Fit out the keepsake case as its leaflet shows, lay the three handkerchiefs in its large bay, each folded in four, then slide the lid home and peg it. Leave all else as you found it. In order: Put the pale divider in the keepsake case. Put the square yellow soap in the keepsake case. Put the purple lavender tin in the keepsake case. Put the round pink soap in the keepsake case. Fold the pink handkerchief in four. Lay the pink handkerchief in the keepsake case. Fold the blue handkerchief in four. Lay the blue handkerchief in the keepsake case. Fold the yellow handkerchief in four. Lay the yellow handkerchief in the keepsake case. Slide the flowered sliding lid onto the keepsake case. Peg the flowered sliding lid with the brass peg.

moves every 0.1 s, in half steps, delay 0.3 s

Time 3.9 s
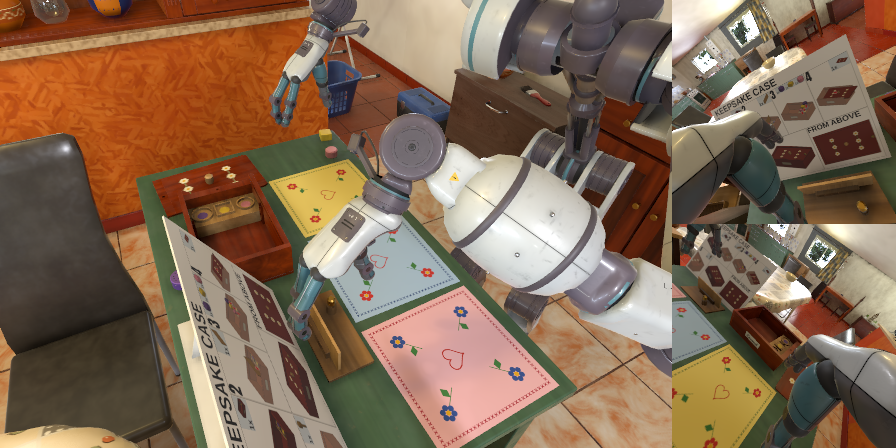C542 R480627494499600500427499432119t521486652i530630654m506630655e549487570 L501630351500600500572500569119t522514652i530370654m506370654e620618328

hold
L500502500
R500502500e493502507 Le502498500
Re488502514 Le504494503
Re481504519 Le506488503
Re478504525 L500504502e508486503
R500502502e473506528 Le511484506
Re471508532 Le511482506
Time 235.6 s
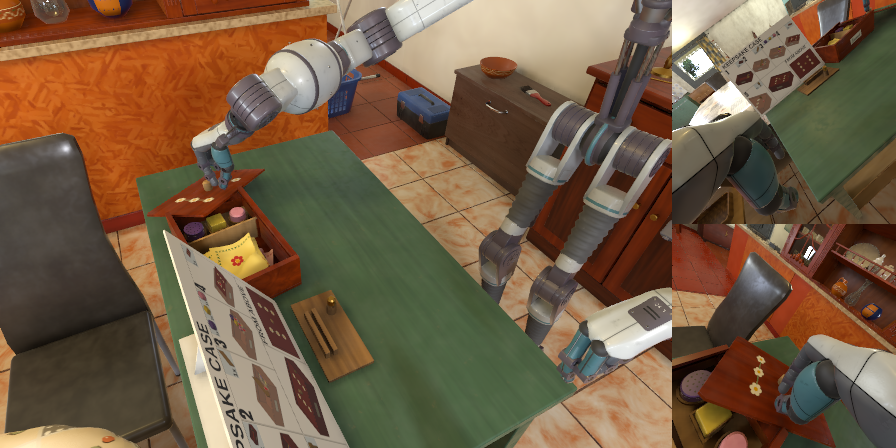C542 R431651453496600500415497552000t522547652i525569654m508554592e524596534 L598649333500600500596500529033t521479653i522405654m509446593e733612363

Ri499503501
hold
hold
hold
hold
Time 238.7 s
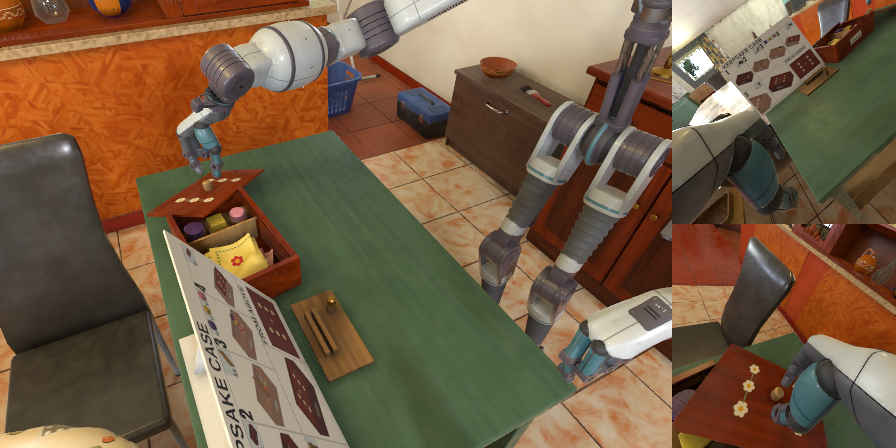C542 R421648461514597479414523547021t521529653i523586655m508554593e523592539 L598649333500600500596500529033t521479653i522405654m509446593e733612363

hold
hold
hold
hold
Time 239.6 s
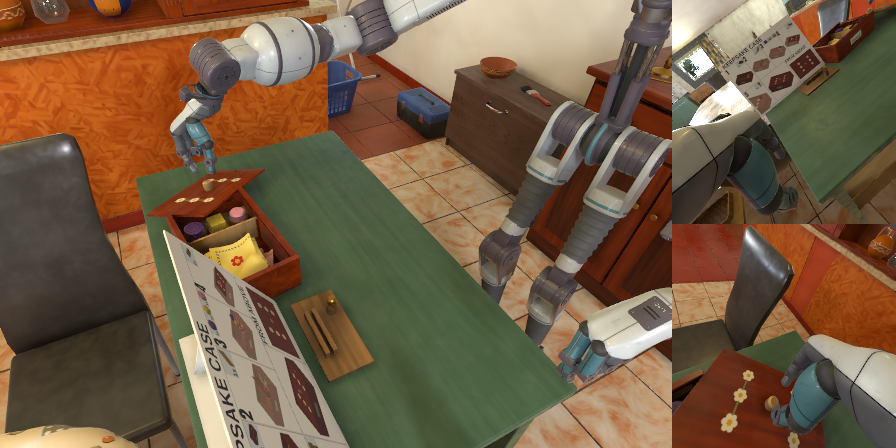C542 R419650463517595474415527545016t521533653i523583655m508554593e523592539 L598649333500600500596500529033t521479653i522405654m509446593e733612363

R502524492500500500500t500503500i501495500e500502494
R503518497t501504498i501494498
Rt501506498i501492498m500500498
Rt501508497i501491497m500500496
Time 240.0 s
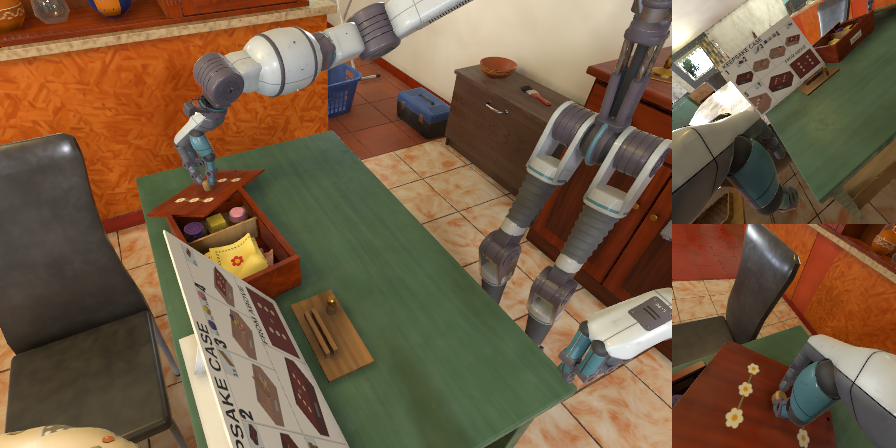C542 R420656462517595474415527545005t521540654i524576656m508554593e524594538 L598649333500600500596500529033t521479653i522405654m509446593e733612363

Rt501510497
Rt502511497i501491497m500500496
hold
Rt502513497i502489497m500500497
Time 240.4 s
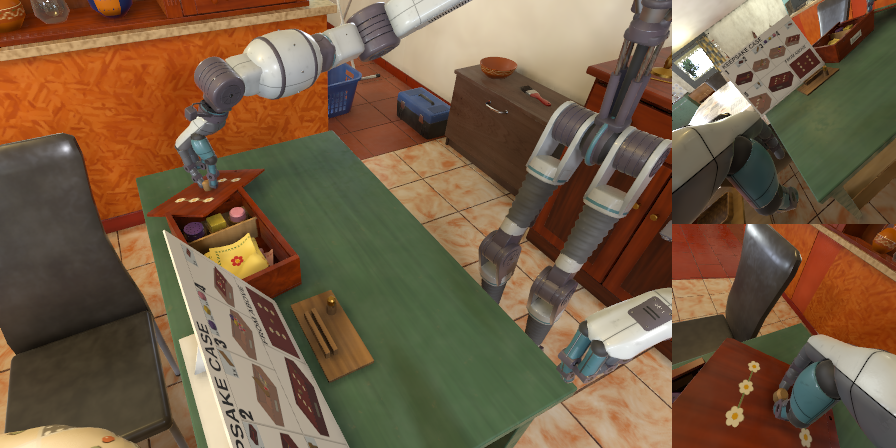C542 R420658461517595475415527545007t521538653i524575655m508554590e524594538 L598649333500600500596500529033t521479653i522405654m509446593e733612363

Ri502488497m500500497
Rt502514496i502487496
Rt502515496i502486495m500500498
Rt502516496i502485495m500500498
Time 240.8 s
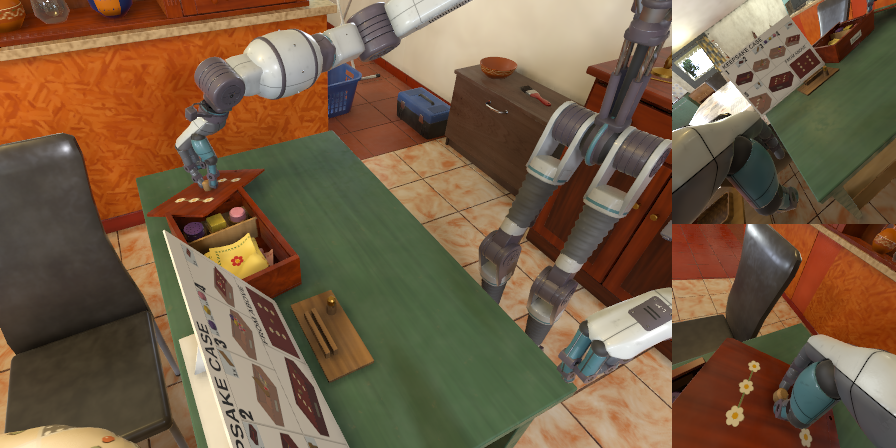C542 R420658461517595475415527545006t521539653i524575655m509555586e524594538 L598649333500600500596500529033t521479653i522405654m509446593e733612363

hold
Rt503518495i503483495m500500498
hold
Rt503519494i503481494m500501498
R499500504
R499498512t503521493i503479492m500501498
R499492518504500501500
R498480520509498505500
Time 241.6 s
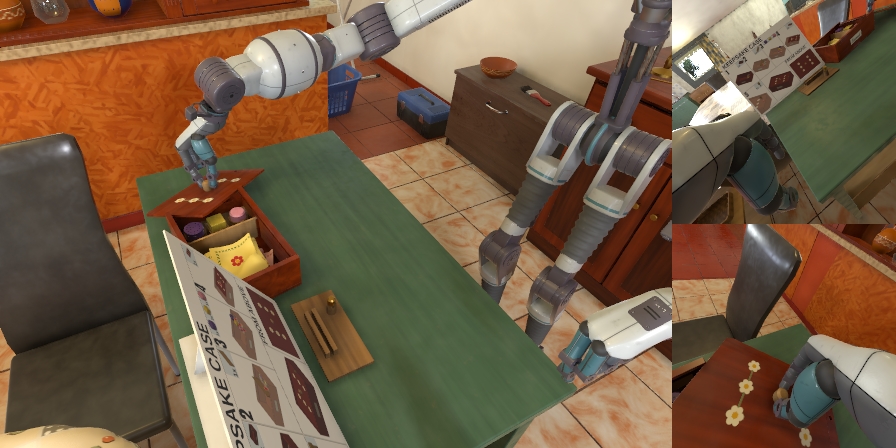C542 R420658461517595475415527545006t521539653i524575655m509555582e524594538 L598649333500600500596500529033t521479653i522405654m509446593e733612363

R499464512517496513500t504522493m500500499
R501448504525494520500t503516495i503484495
R496442499529484523500t502514496i502487496m500500499
R482448505527466520500t502516496i502485495
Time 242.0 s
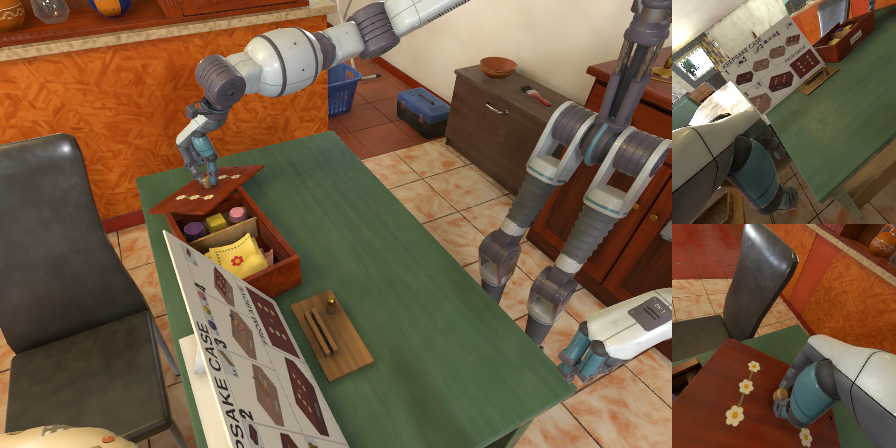C542 R420656464516596477415525546006t521539653i524575655m509556580e524594540 L598649333500600500596500529033t521479653i522405654m509446593e733612363

R469466514518452516500t503518495i503482494
R460484522508444509500t503520494i504480493
R457496525501440502500t503522493i504478492e495470544
R455498525500438500500e493470538
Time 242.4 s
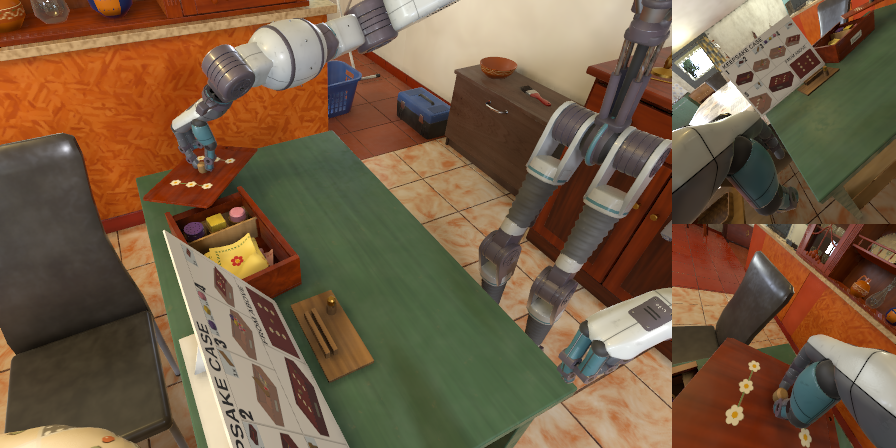C542 R418646466503600496407504537006t521539653i524575655m509556579e522590543 L598649333500600500596500529033t521479653i522405654m509446593e733612363

R456496523498440499500e492472527
R461500520498442499500e493480517
R466502515498452501500e494484507
R477512506496464501500
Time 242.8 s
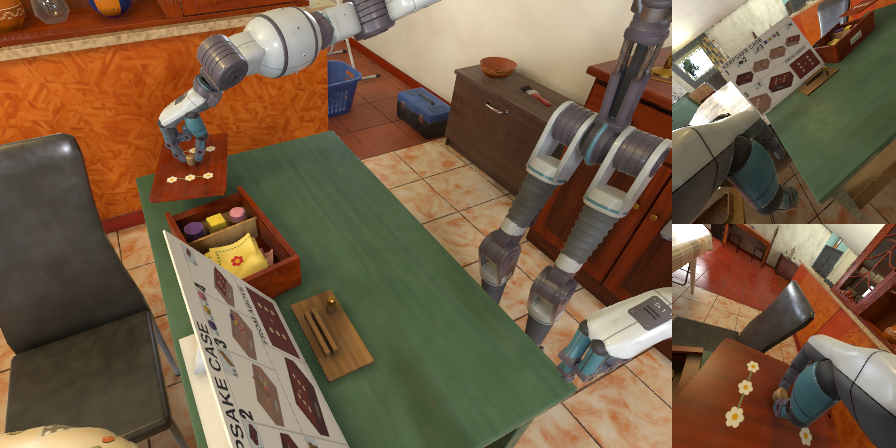C542 R409644470500600501400500498006t521539653i525575655m509556579e521584550 L598649333500600500596500529033t521479653i522405654m509446593e733612363

R493524496496478501500
R503526488498490501500
R507520490
hold
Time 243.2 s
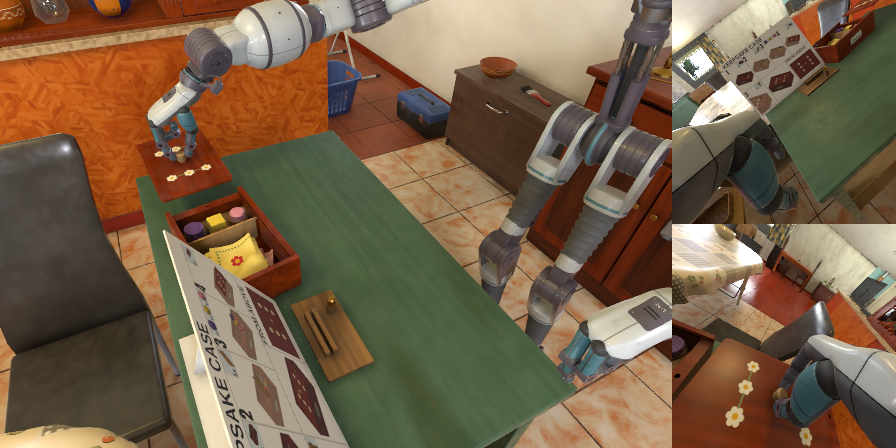C542 R403645473500600501407500464006t521539653i524575655m509556579e519581551 L598649333500600500596500529033t521479653i522405654m509446593e733612363

hold
hold
hold
hold
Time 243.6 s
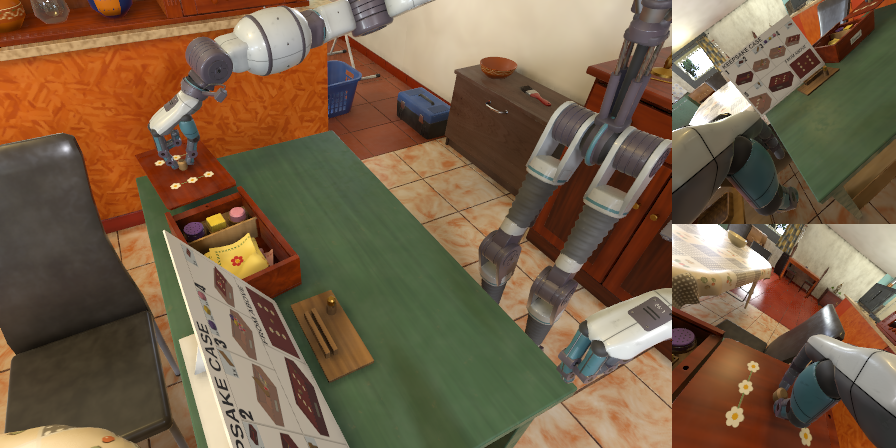C542 R404650471500600500408500460006t521539653i524575655m509556579e520583550 L598649333500600500596500529033t521479653i522405654m509446593e733612363

hold
R502500494
R503502490499502502500
R506504487t505522493
R507504490
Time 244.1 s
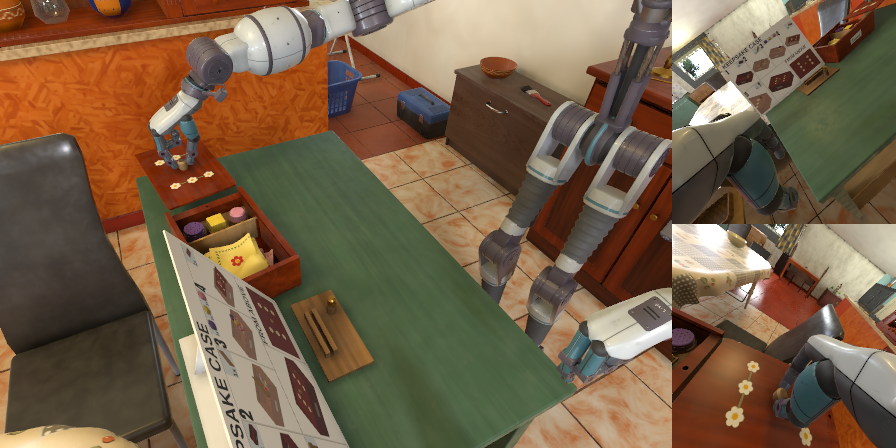C542 R404650471499600500408499460006t521539653i524575655m509556579e520583550 L598649333500600500596500529033t521479653i522405654m509446593e733612363

R506504493500502500500
R504504495
hold
hold
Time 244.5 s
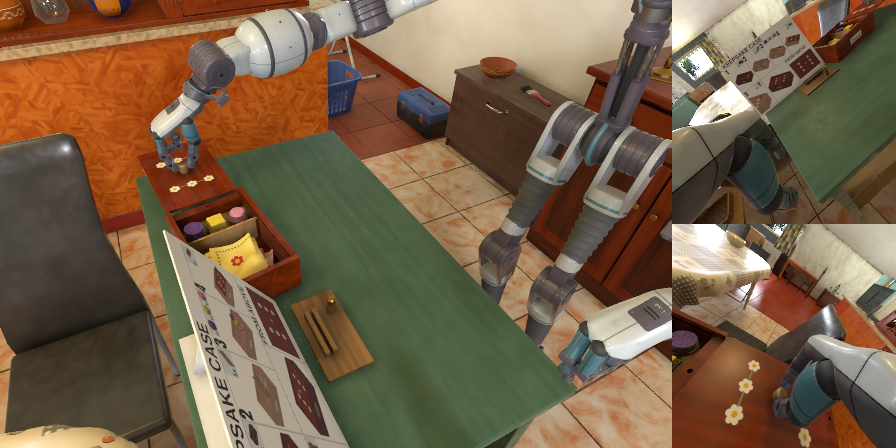C542 R405650469499600500408499461006t522539653i524575655m509556579e520584550 L598649333500600500596500529033t521479653i522405654m509446593e733612363

hold
R502500501
R504502501502500501500
R504504501
R502504501
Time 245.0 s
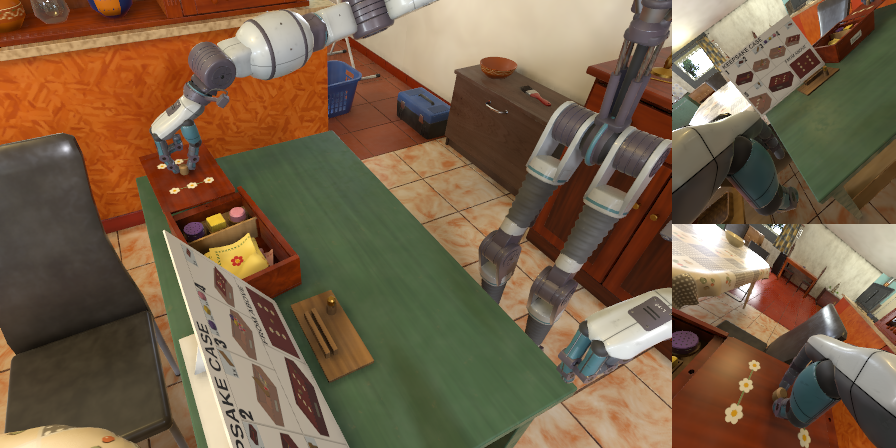C542 R405651469499600500408499462006t522539653i524575655m509556579e520584549 L598649333500600500596500529033t521479653i522405654m509446593e733612363

hold
hold
hold
hold
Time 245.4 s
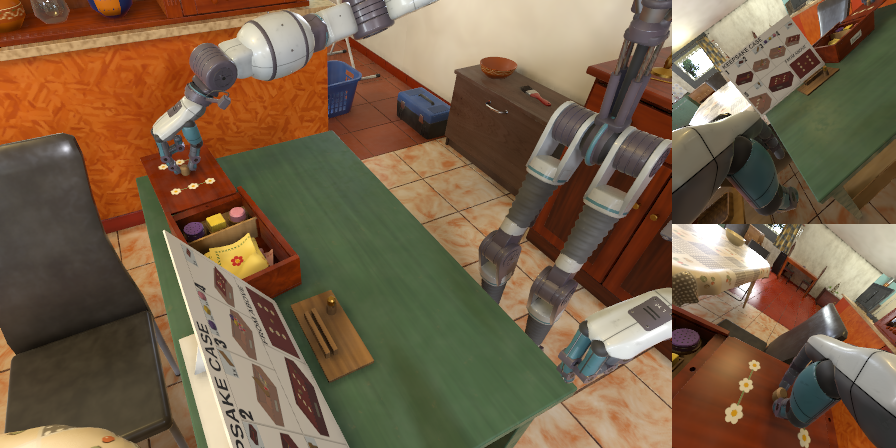C542 R405652469498600500408499462006t522539653i524575655m509556579e521585549 L598649333500600500596500529033t521479653i522405654m509446593e733612363

hold
R500500500500496500500
R501500498502494501500
R501498498502492501500
R499498498500494500500
R498498499500496500500
hold
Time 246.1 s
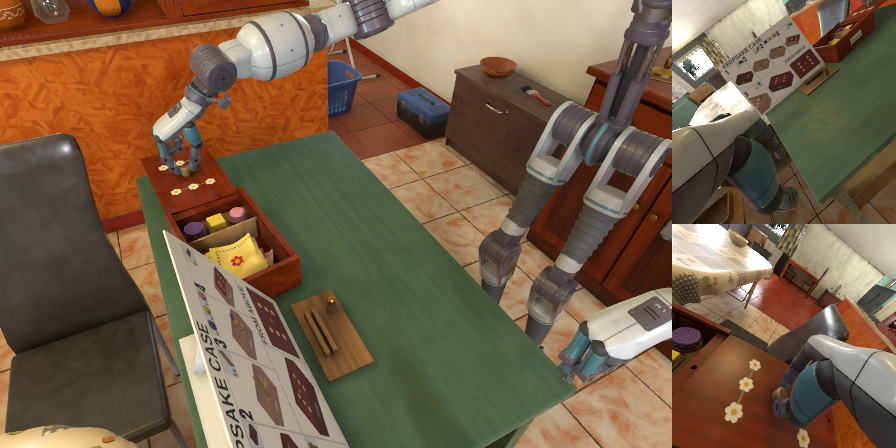C542 R405652469498600501408499460006t523539653i524575655m509556579e520585549 L598649333500600500596500529033t521479653i522405654m509446593e733612363

hold
R502498501500498500500
R502498499502494501500
R503498497
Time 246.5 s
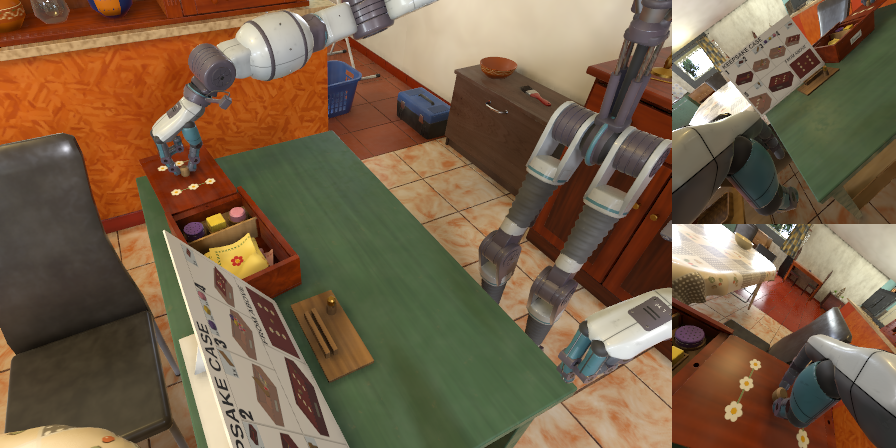C542 R405652468498600501410499457006t523539653i524575655m509556579e520584549 L598649333500600500596500529033t521479653i522405654m509446593e733612363

R504498493t502522493
R504498493
R504498493
R504498495
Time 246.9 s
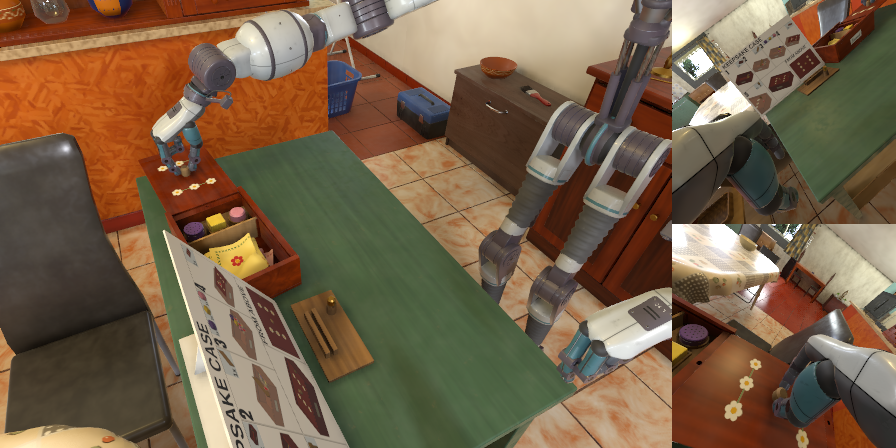C542 R406652468498600502411499454006t523539653i524575655m509556579e520584549 L598649333500600500596500529033t521479653i522405654m509446593e733612363

R504498495
R502500499
hold
hold
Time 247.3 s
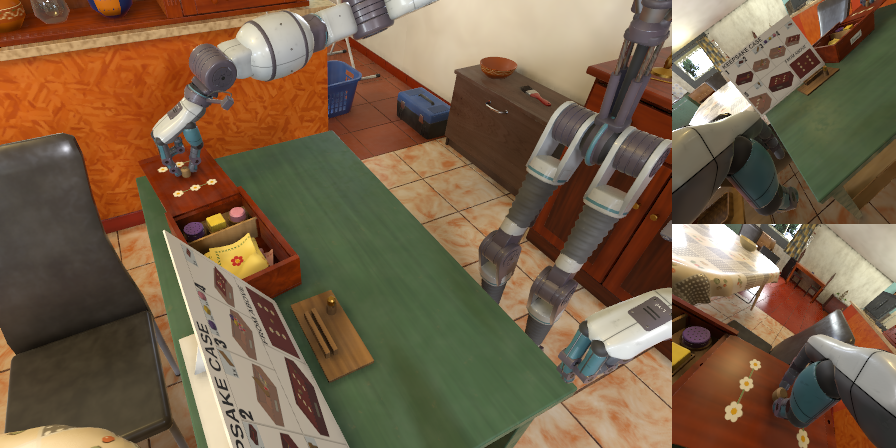C542 R406652467498600502411499455006t523539653i524575655m509556579e520584549 L598649333500600500596500529033t521479653i522405654m509446593e733612363

hold
R504498493
R510498486
R514498481502500501500
R514498479
R516500473
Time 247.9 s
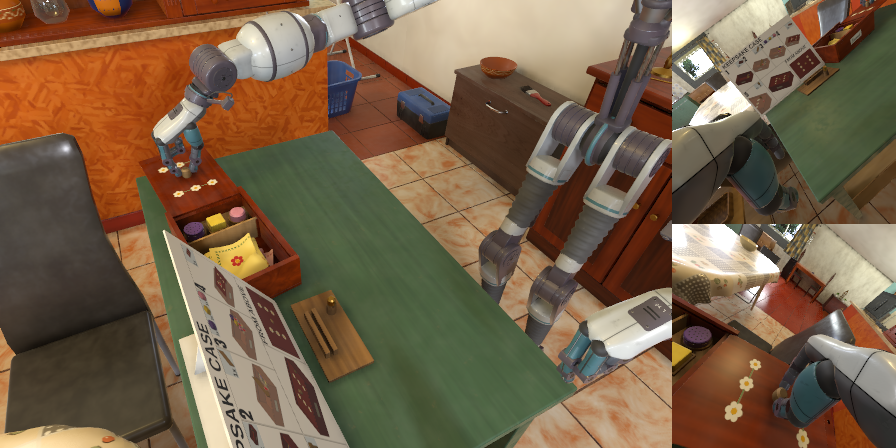C542 R407652466498600502411499455006t523539653i524575655m509556579e520585549 L598649333500600500596500529033t521479653i522405654m509446593e733612363

R522500469
R525500464
R525498464e500502494
R522500467e500502494
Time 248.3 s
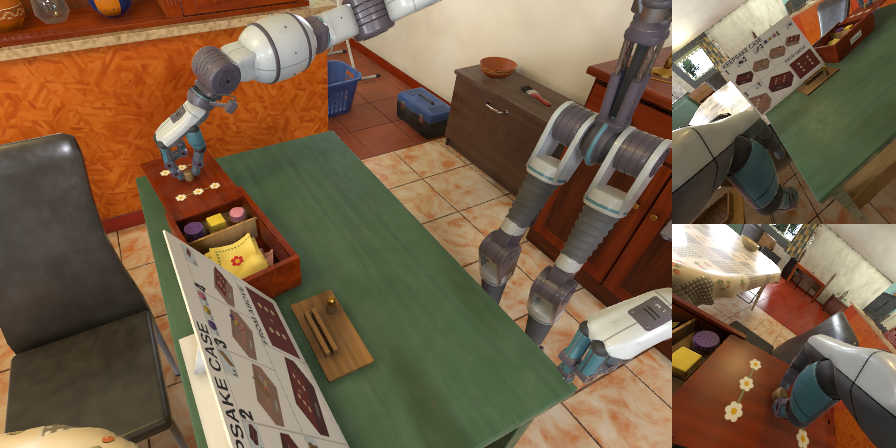C542 R409652462498600503411499455006t523539653i524575655m509556579e521586548 L598649333500600500596500529033t521479653i522405654m509446593e733612363

R518500474e500502494
R511500484
hold
hold
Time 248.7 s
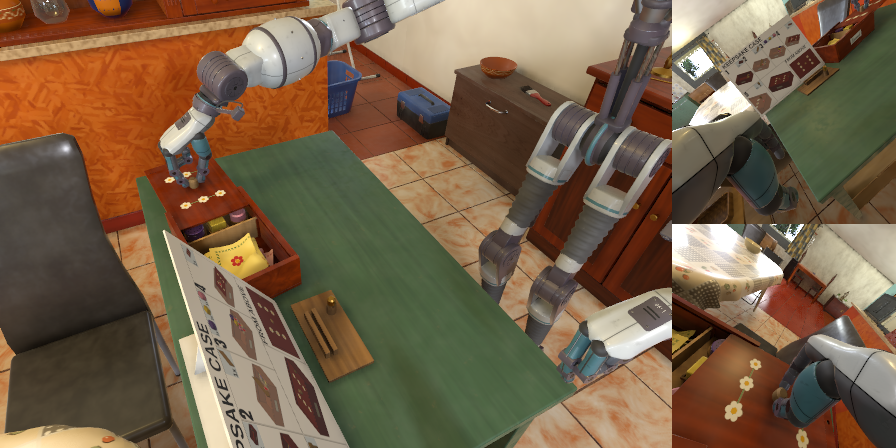C542 R414652455497600503411499455006t523539653i524575655m509556579e521587546 L598649333500600500596500529033t521479653i522405654m509446593e733612363

hold
hold
R508498488
R516498473502500501500
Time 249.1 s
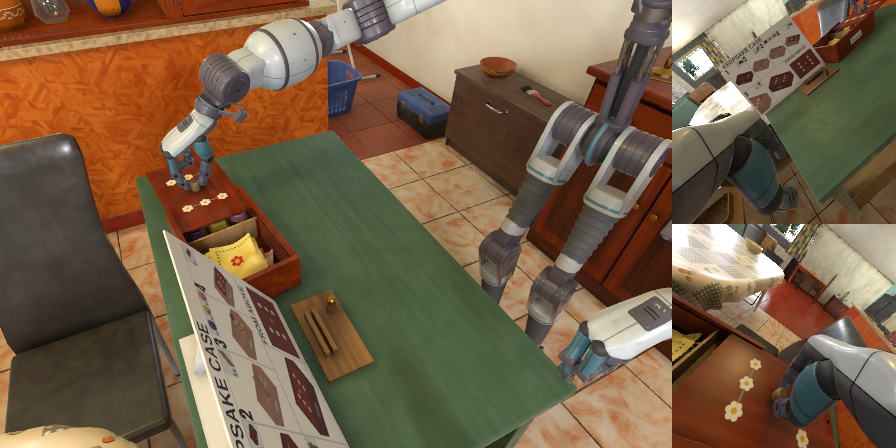C542 R415652453497600503411499455006t523539653i524575655m509556579e521587546 L598649333500600500596500529033t521479653i522405654m509446593e733612363

R529498456
R536498448
R540500441
R539500443
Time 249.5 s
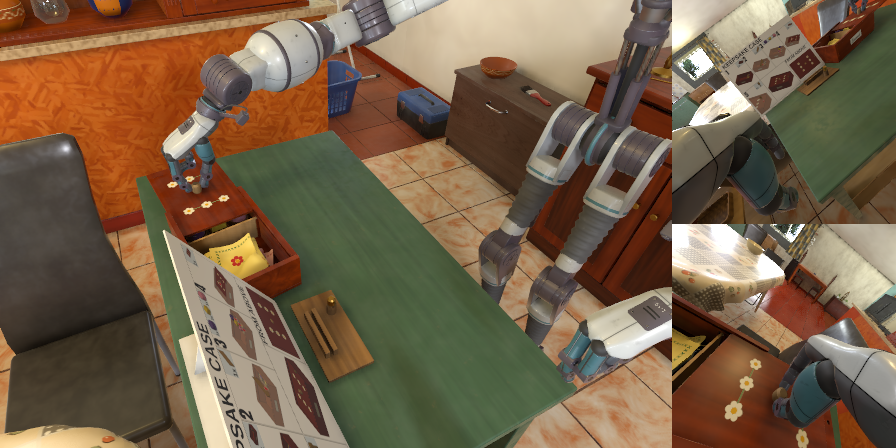C542 R418652449497600503411499455006t523539653i524575655m509556579e521588544 L598649333500600500596500529033t521479653i522405654m509446593e733612363

R540500441
R539500443e501508473
R540500441t501522493e500508473
R541500439e503510470
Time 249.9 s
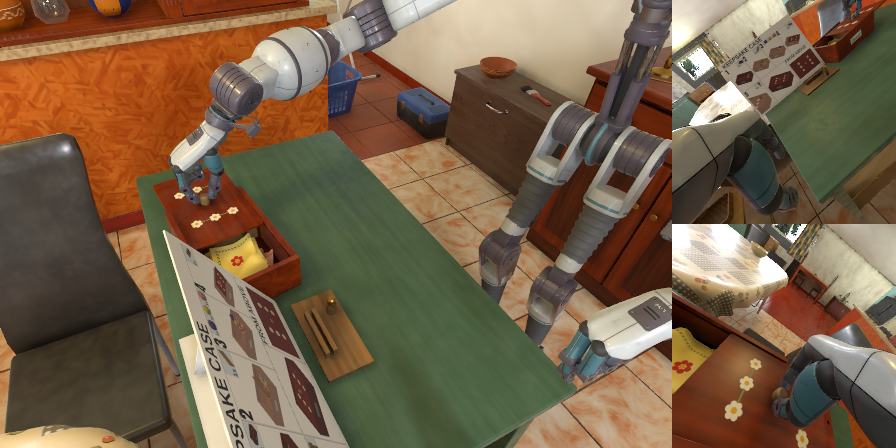C542 R425651439497600503411499455006t523539653i524575655m509556579e522590540 L598649333500600500596500529033t521479653i522405654m509446593e733612363

R540502441502500501500e503512468
R539500443
R532500453
R523500465
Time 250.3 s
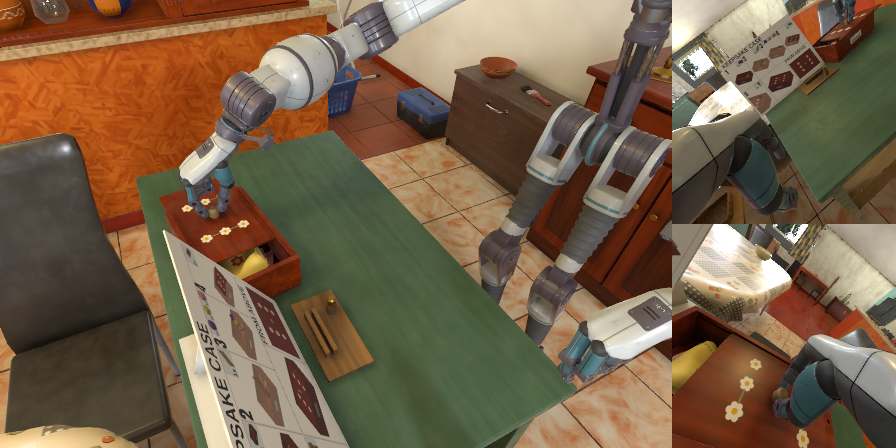C542 R433651427497600504411499455006t522539653i524575655m509556579e522592535 L598649333500600500596500529033t521479653i522405654m509446593e733612363

R512500481
hold
hold
hold
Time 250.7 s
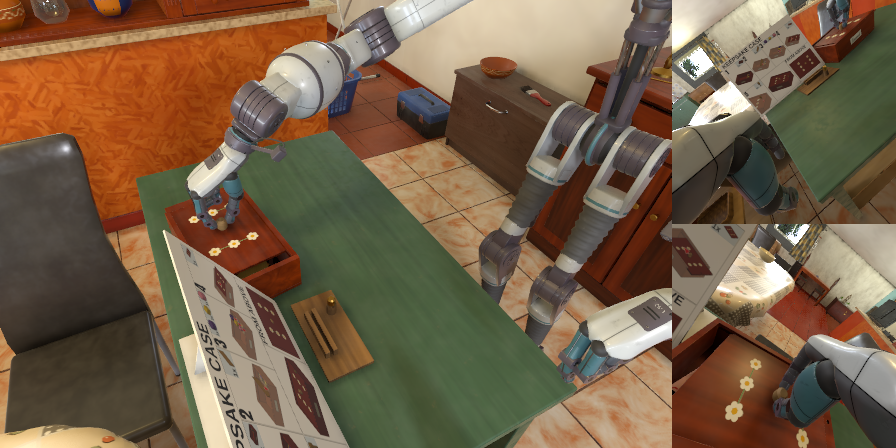C542 R439651418497600504411499455006t522539653i524575655m509556579e523594529 L598649333500600500596500529033t521479653i522405654m509446593e733612363

hold
hold
hold
hold
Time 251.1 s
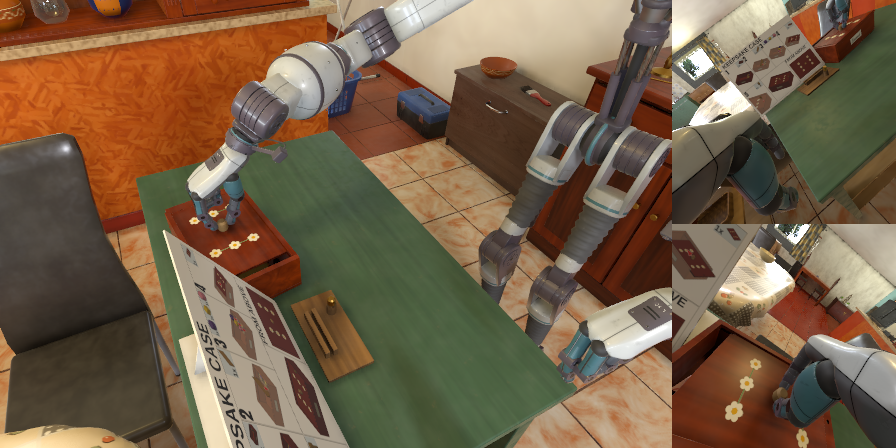C542 R439651418497600504411499455006t522539653i524575655m509556579e523594528 L598649333500600500596500529033t521479653i522405654m509446593e733612363

hold
R506500493
R510500486
R514500479
R512500479
R511500482
R508500488
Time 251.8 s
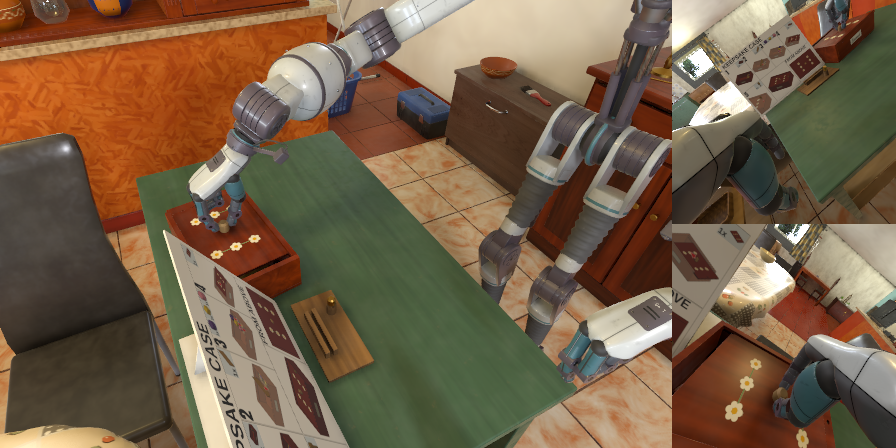C542 R440651417497600504411499455006t522539653i524575655m509556579e523595528 L598649333500600500596500529033t521479653i522405654m509446593e733612363

R507500492
R505500491
R504500495
hold
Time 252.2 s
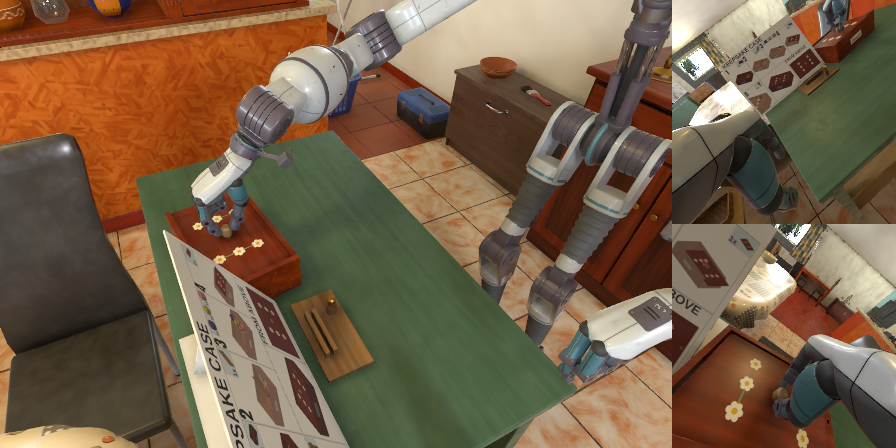C542 R442651413497600504411499455006t522539653i524575655m509556579e523595526 L598649333500600500596500529033t521479653i522405654m509446593e733612363

hold
hold
hold
hold
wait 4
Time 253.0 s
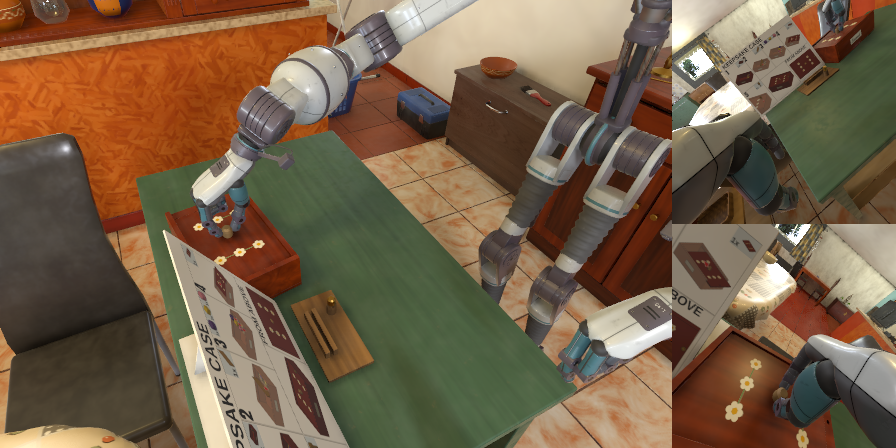C542 R443651413497600504411499455006t522539653i524575655m509556579e523596525 L598649333500600500596500529033t521479653i522405654m509446593e733612363

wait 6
R500500500
hold
hold
hold
